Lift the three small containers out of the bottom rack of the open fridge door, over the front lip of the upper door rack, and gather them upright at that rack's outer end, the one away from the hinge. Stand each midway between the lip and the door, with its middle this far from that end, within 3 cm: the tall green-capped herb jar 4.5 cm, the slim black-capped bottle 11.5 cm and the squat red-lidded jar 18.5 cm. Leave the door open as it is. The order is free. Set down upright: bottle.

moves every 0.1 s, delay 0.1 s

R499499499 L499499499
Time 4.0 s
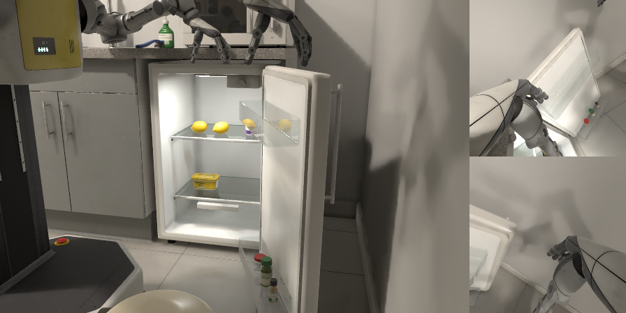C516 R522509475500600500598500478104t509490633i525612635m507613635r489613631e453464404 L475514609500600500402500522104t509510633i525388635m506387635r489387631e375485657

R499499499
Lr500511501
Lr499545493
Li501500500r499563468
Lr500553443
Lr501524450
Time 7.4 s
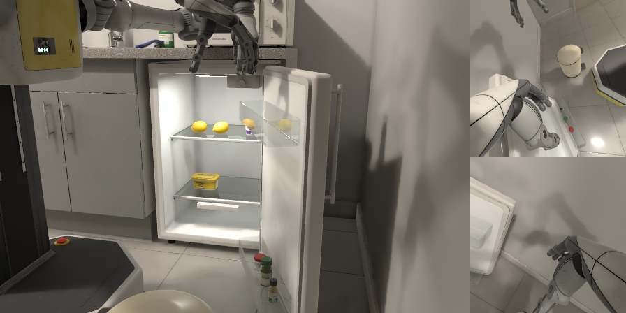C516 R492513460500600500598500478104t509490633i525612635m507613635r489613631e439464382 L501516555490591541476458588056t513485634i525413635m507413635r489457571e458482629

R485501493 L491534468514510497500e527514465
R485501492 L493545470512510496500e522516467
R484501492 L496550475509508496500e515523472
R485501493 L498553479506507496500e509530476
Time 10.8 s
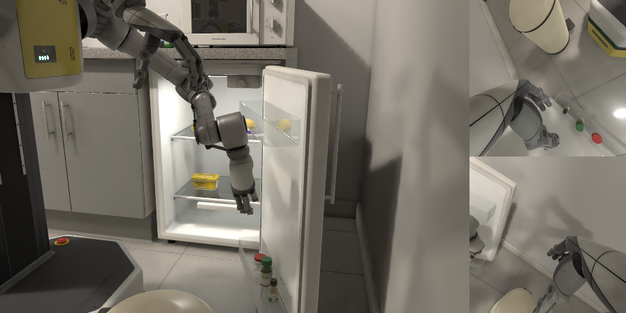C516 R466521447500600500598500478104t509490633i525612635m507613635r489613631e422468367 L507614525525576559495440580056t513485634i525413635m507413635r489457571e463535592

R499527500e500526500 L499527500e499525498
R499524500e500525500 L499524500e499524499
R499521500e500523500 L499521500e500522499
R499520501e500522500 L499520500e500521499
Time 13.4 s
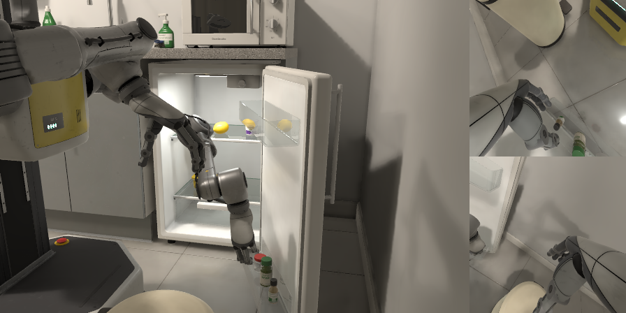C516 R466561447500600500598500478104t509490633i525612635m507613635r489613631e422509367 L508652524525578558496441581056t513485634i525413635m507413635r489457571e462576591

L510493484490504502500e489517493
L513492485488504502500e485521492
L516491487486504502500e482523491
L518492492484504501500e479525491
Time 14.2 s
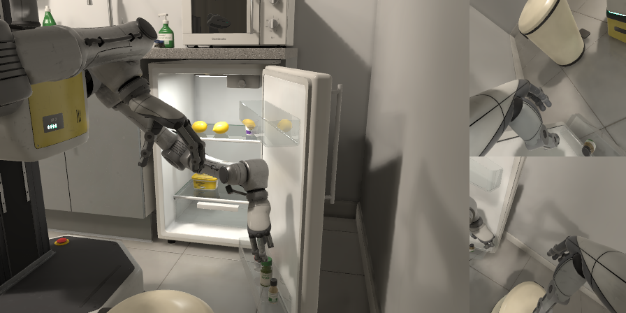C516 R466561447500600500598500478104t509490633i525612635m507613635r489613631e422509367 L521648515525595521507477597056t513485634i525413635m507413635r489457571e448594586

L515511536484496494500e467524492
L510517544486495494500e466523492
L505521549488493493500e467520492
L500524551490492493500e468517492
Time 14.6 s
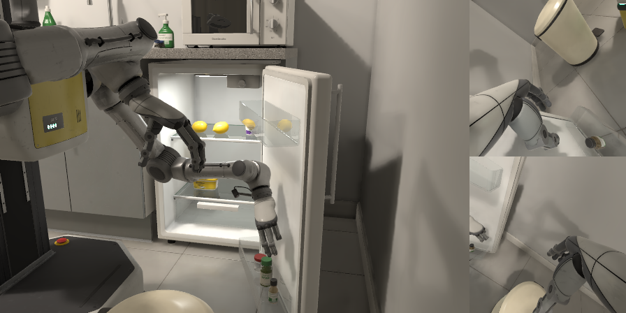C516 R466561447500600500598500478104t509490633i525612635m507613635r489613631e422509367 L527653529531595499501501600056t513485634i525413635m507413635r489457571e434604583

L495525550492491494500e471514493
L491525547494492494500e474512494
L488523542496492495500e477510495
L488519534498493496500e482508496
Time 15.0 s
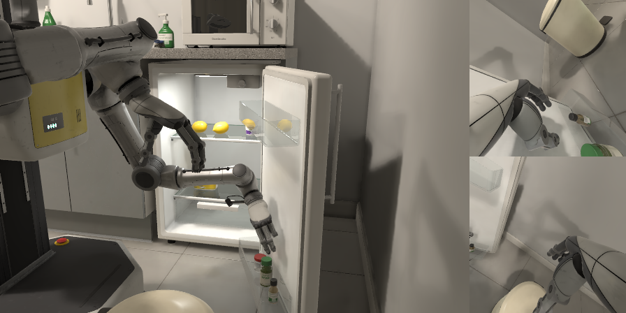C516 R466561447500600500598500478104t509490633i525612635m507613635r489613631e422509367 L526663549540591491490514598056t513485634i525413635m507413635r489457571e421610580

L490513524499495498500e488505497
L494507513500497499500e494502498
L497503505e498501499
Le501500499
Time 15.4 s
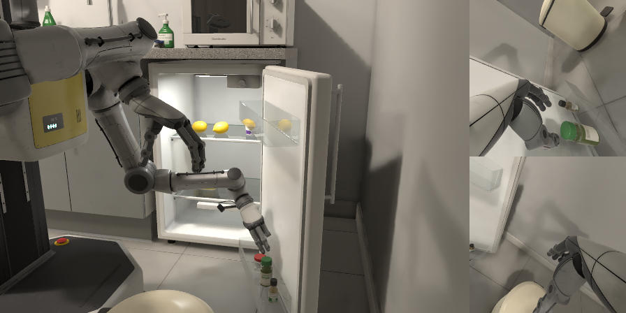C516 R466561447500600500598500478104t509490633i525612635m507613635r489613631e422509367 L522669560544589491484518597056t513485634i525413635m507413635r489457571e415612579

L500499500
hold
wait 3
L500498499
hold
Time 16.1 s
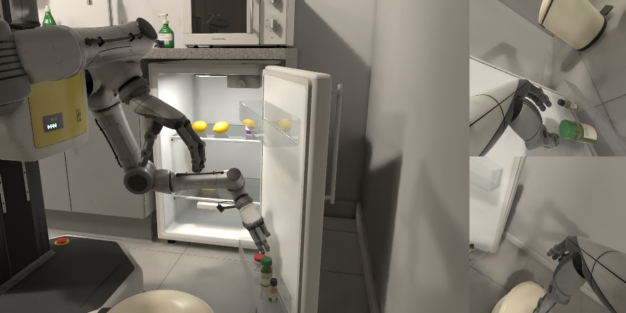C516 R466561447500600500598500478104t509490633i525612635m507613635r489613631e422509367 L522670560544589492483517597056t513485634i525413635m507413635r489457571e415612579

hold
hold
L503507501
L506515502
L508522502500501499500
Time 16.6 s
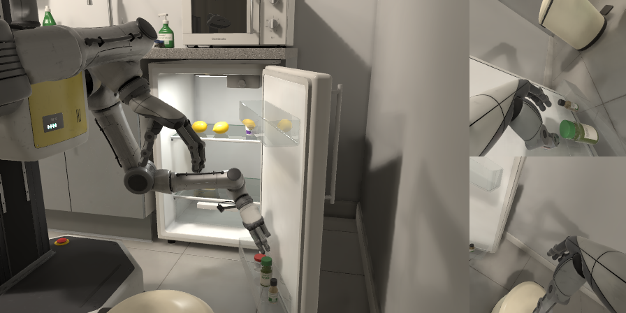C516 R466561447500600500598500478104t509490633i525612635m507613635r489613631e422509367 L523670560544589492483517597056t513485634i525413635m507413635r489457571e415612579

L507524502
L505523502
L503519501
L501514500
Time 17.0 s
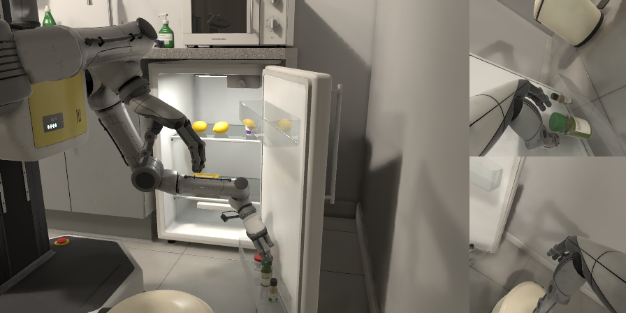C516 R466561447500600500598500478104t509490633i525612635m507613635r489613631e422509367 L526681561544589491484518597056t513485634i525413635m507413635r489457571e422610579

L501509500
hold
hold
L499499500
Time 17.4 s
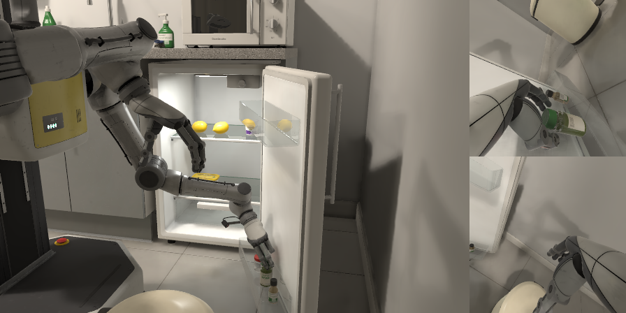C516 R466561447500600500598500478104t509490633i525612635m507613635r489613631e422509367 L526685561545589491484518597056t513485634i525413635m507413635r489457571e425609578

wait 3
Lt501496500i500503500m500503500
Lt501493500i500507500m500507500
Lt502490500i500510500m500510500
Lt502489500i500511500m500511500
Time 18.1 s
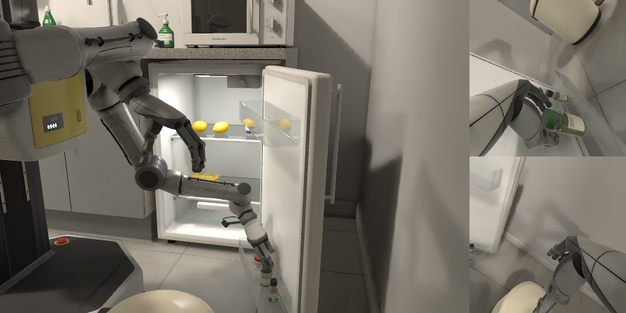C516 R466561447500600500598500478104t509490633i525612635m507613635r489613631e422509367 L526685561545589491484517597049t513482634i525416635m507416635r489457571e425609578

Lt502490500i500511500m500511500
Lt500497499i500501499m500501499r500500499
Lt500491498i499501499m500502499r500500497
Lt501485496i499503498m500504497
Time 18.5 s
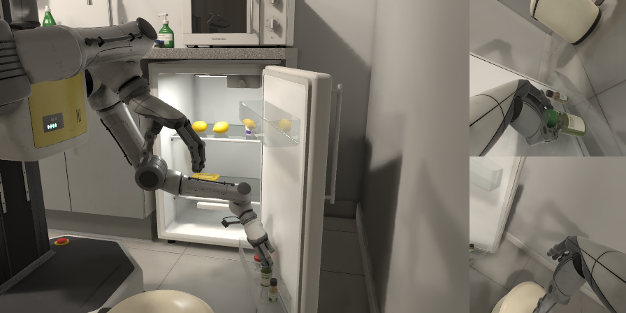C516 R466561447500600500598500478104t509490633i525612635m507613635r489613631e422509367 L526685561545589491484517597034t514476635i526426636m507425636r489457571e425609578

L500498500t501487497i499505499r500500497
L500497500t501487497i499508499m500508498r500500497
L500492500t501487497r500500497
L499484500t501487497r500500497
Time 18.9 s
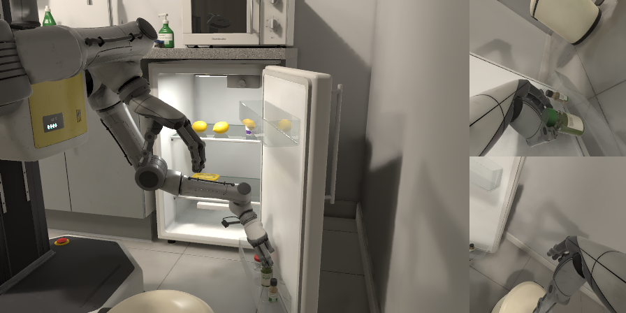C516 R466561447500600500598500478104t509490633i525612635m507613635r489613631e422509367 L526685561544589491484517597033t515473634i525424635m507424635r489457567e425609578

L499475500t501487497m500507498r500499497
L499465500t501487497r500499497e488505500
L497456498t500487497m500506498r500499497
L495449496t500487497
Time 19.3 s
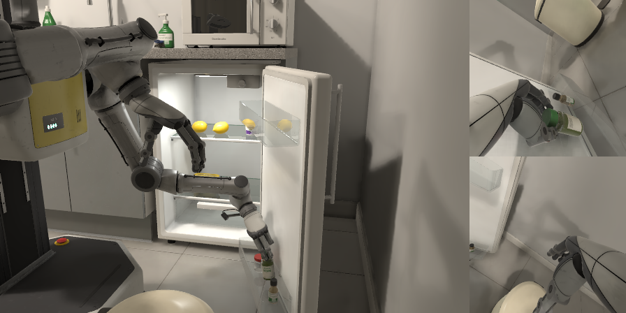C516 R466561447500600500598500478104t509490633i525612635m507613635r489613631e422509367 L526676561545589491484517597032t515474634i525425635m507426635r489456563e420610579

L491447491t500487497r500499498
L486449484t500487497
L480453478t500487497r500498499e481505499
L477455473t500487497e481504502
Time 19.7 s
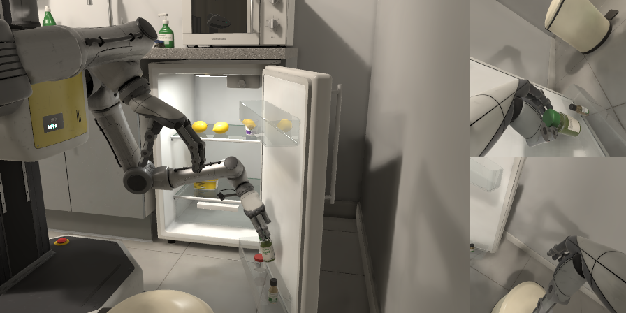C516 R466561447500600500598500478104t509490633i525612635m507613635r489613631e422509367 L522655557545589492484517597032t515473634i525425635m507426635r489455561e413613580

L475456470499500500500t500487497e483504499
L476456471t500487497e487502503
L478455472t500487497e493499508
L480453474t500487497
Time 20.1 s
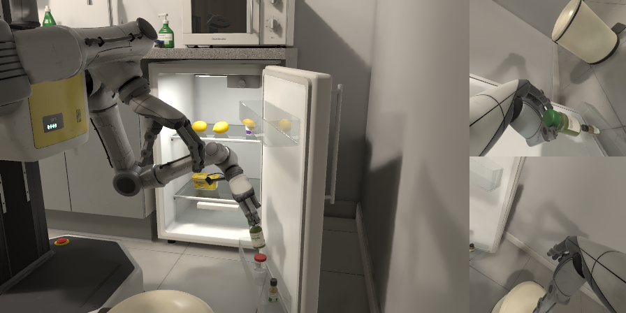C516 R466561447500600500598500478104t509490633i525612635m507613635r489613631e422509367 L512636546545589492484517597032t515473634i525425635m507426635r489453560e405614580

L484450477499500501500t500487497
L488447479t500487497
L492446482t500487497i500507498e525496493
L494445485t500487497e531494492
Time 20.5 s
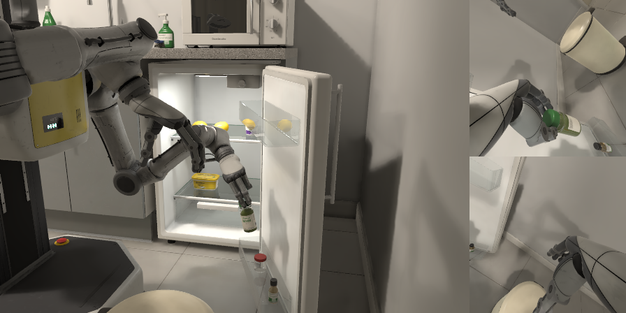C516 R466561447500600500598500478104t509490633i525612635m507613635r489613631e422509367 L505616536544589492483517597032t515473634i525425635m507426635r489453560e407614580

L497443488t500487497e538491493
L500442490t500487497e544486495
L502443491501500501500t500487497e548482495
L503442492t500487497e551475505
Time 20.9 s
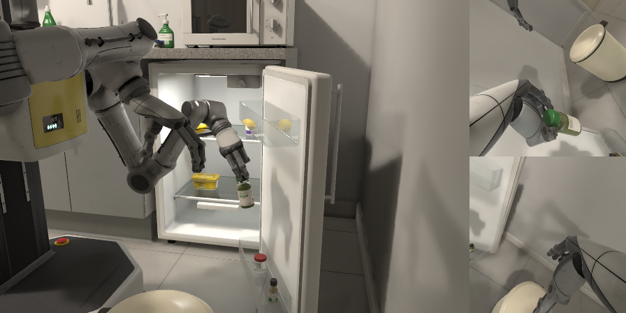C516 R466561447500600500598500478104t509490633i525612635m507613635r489613631e422509367 L504593531544589492483518597032t515474634i526425635m507426635r489453560e421610578

L503442492t500487497e552466524
L503442492t500487497e552457538
L502442493t500487497e551449541
L502442493t500487497e548446532
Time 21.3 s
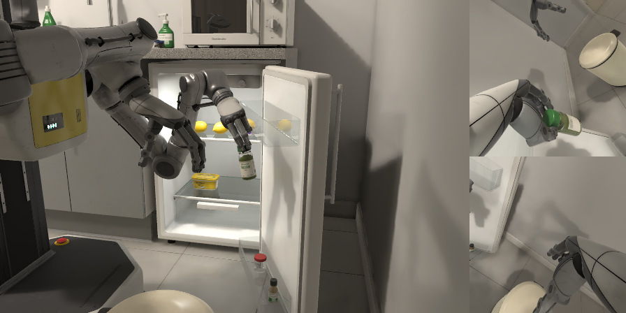C516 R466561447500600500598500478104t509490633i525612635m507613635r489613631e422509367 L505569527544590493483516597032t515474634i526425635m507426635r489453560e443597586

L502442492499501501500t500487497e544444525
L502442492t500487497e540440521
L503442492t500487497e535440515
L503441492t500487497e532444504
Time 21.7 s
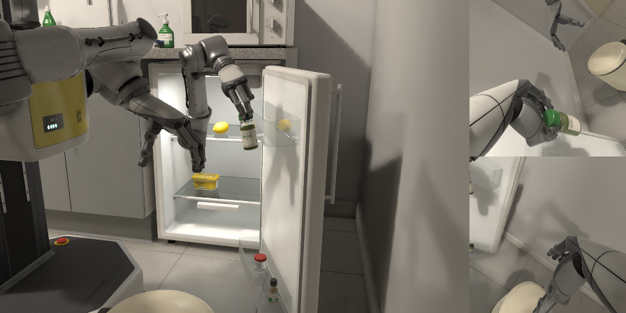C516 R466561447500600500598500478104t509490633i525612635m507613635r489613631e422509367 L506545524543590493483516597032t515474634i526425635m507426635r489453560e462573598

L511446494500501500500t500487497e526444505
L525454498500501501500t500487497e521449501
L539469503500500502500t500487497
L548489506500500502500t500487497
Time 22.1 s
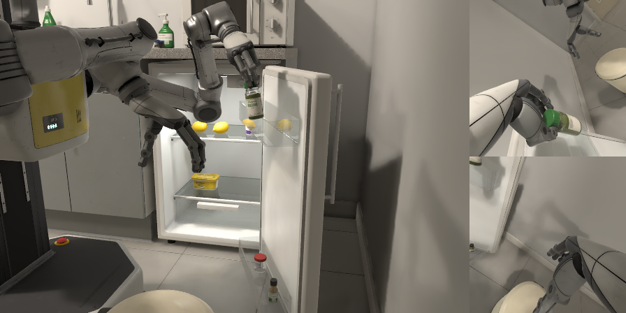C516 R466561447500600500598500478104t509490633i525612635m507613635r489613631e422509367 L511524522542591494483515598032t515474634i526425635m507426635r489453560e473549600

L544511507501500502500t500487497
L529529505t500487497
L514537503t500487497
L505537501t500487497
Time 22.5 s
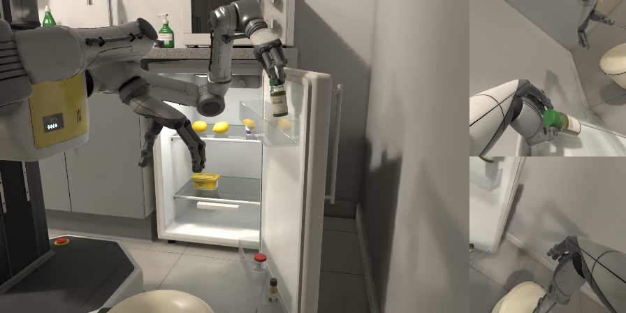C516 R466561447500600500598500478104t509490633i525612635m507613635r489613631e422509367 L528526524538592495483513598032t515474634i526425635m507426635r489453560e475547598

L500531500t500487497i498507499
L499524500t500487497
L499517500t500487497e493516499
L499511500t500487497
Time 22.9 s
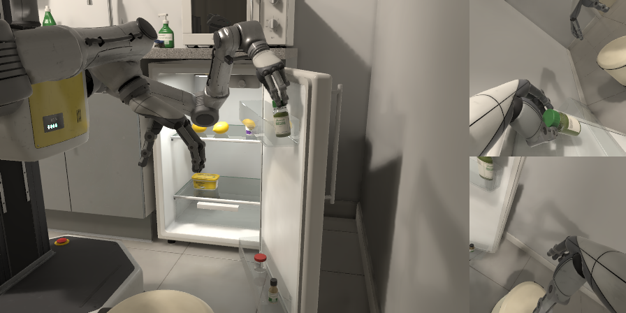C516 R466561447500600500598500478104t509490633i525612635m507613635r489613631e422509367 L529540524539592494483513598032t515474634i526425635m507426635r489453560e470556601

L499506500t500487497
Lt500487497
Lt500487497
Lt500487497
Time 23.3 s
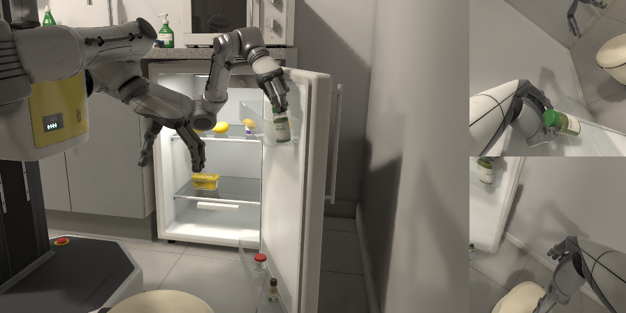C516 R466561447500600500598500478104t509490633i525612635m507613635r489613631e422509367 L529543524539592494483513598032t515473634i525425635m507426635r489453560e469559600

Lt500487497
L500501500t500487497
L500503500t500487497
L499504500t500487497
L499505500t500487497
L500506500t500487497
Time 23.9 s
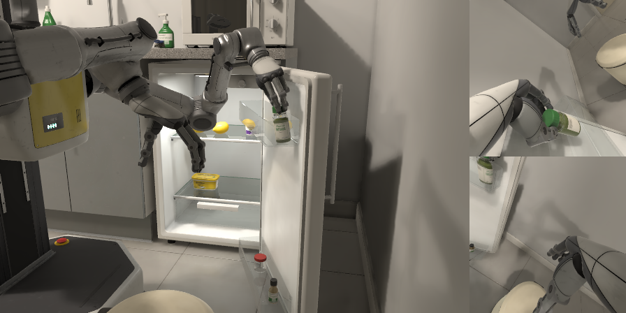C516 R466561447500600500598500478104t509490633i525612635m507613635r489613631e422509367 L529543524539592494483514598032t515473634i525425635m507426635r489453560e469560600

L500499500t500487497
Lt500488497
Lt500487497
Lt500487497
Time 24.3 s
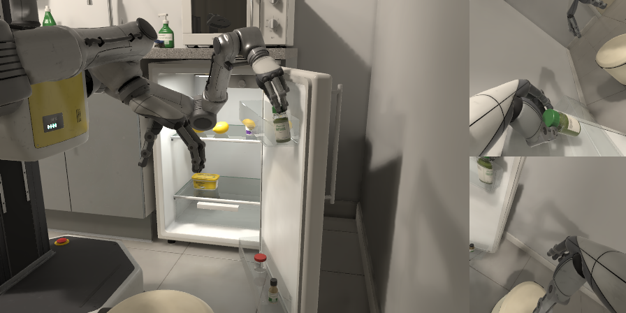C516 R466561447500600500598500478104t509490633i525612635m507613635r489613631e422509367 L529543524539592494483513598032t515473634i525425636m507426635r489453560e469559600

Lt500487497
Lt499487497
L499499500t499487497
Lt499487497
Lt499487497
Lt499487497
L499499500t499487497
Lt499488497
Lt499488497
Lt499487497
Lt499487497
Lt499487497
Lt499487497
Lt499487497
Lt499490498i500506499m500504499
Lt500496499i500502499m500502499
Lt500501500i500499500m500499500
hold
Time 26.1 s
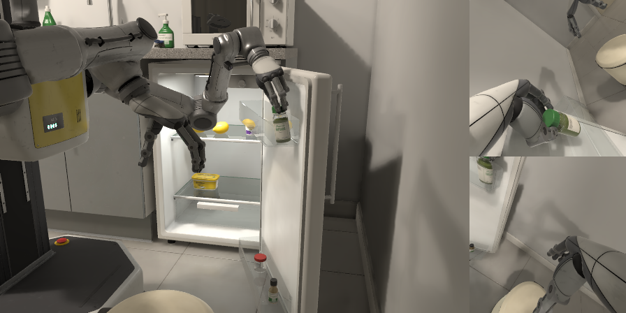C516 R466561447500600500598500478104t509490633i525612635m507613635r489613631e422509367 L529543524539592494483513598032t515474634i526425636m507425635r489453560e469559600

Lt500501500i499499500m500499500
Li500499500m500499500
Lt500502500i500497500m500497500
Lt499506500i500493500m500493500r500501503
Lt499508500i500492500m500491500r500502506
Lr500503507
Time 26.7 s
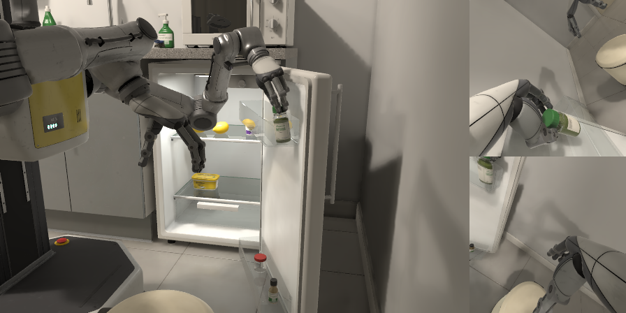C516 R466561447500600500598500478104t509490633i525612635m507613635r489613631e422509367 L529543524539592494483513598041t514477634i526420636m507421635r489453561e469559600

Lm500497500r500502507
Lr500501505
L499498500
L498492500
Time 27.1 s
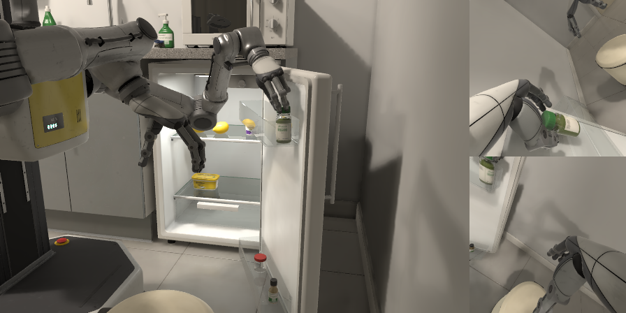C516 R466561447500600500598500478104t509490633i525612635m507613635r489613631e422509367 L529543524539592494483513598053t513483634i526415635m507414635r489457570e469559600

L495484500r500500501
L488476499
L480472497
L465478495
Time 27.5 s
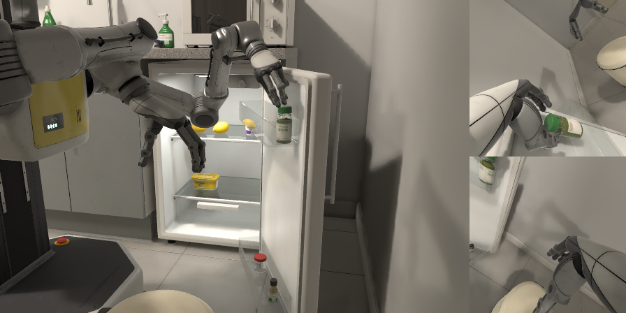C516 R466561447500600500598500478104t509490633i525612635m507613635r489613631e422509367 L527538524539592494483513598053t513484634i526415635m507414635r489457571e470556600

L453493494
L455515498501501500500e488518507
L465534504e479530511
L479548509502500501500e472537514
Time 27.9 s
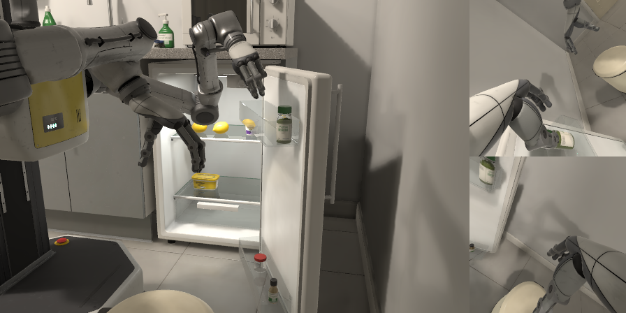C516 R466561447500600500598500478104t509490633i525612635m507613635r489613631e422509367 L511534522540592495483513598053t513484634i526415635m507414635r489456571e469556602

L490554513503500501500e468537516
L495556514503500500500e464537516
L496556514e462535515
L496555514503500499500e461532513
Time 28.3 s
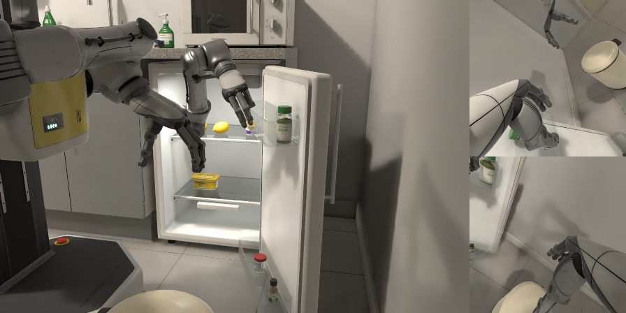C516 R466561447500600500598500478104t509490633i525612635m507613635r489613631e422509367 L505556527540592498483510598053t513484634i526415635m507414635r489456571e456571609

L497556515e461529511
L496555515503500500500e461526510
L496555515503500500500e461523508
L496555514503500499500e461521507
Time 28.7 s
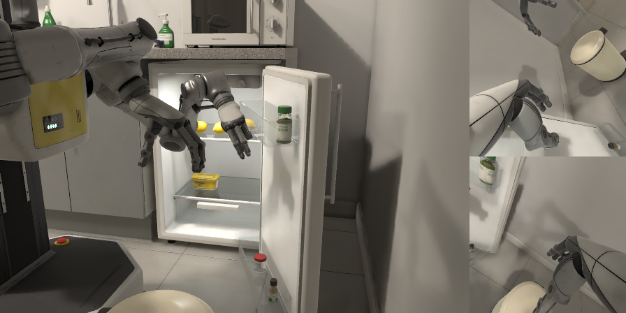C516 R466561447500600500598500478104t509490633i525612635m507613635r489613631e422509367 L504580533540592501483507598053t513484634i526415635m507414635r489456571e439584614

L497555514503500499500e463519506
L498554515e465516505
L499554517502500499500e467513504
L500553520502500499500e470511504
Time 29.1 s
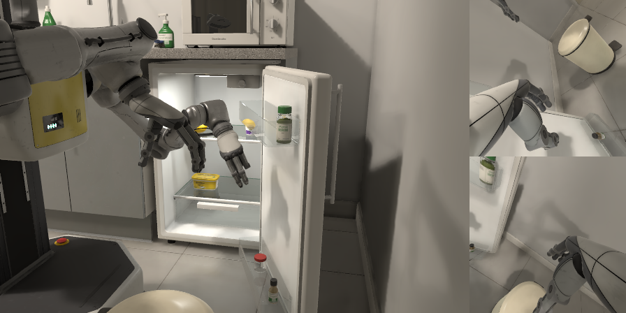C516 R466561447500600500598500478104t509490633i525612635m507613635r489613631e422509367 L503603539540591504483503599053t513484634i526415635m507414635r489456571e423592617

L502552522502500499500e474508503
L504551524e478505503
L506550526501500499500
L509548528501500499500
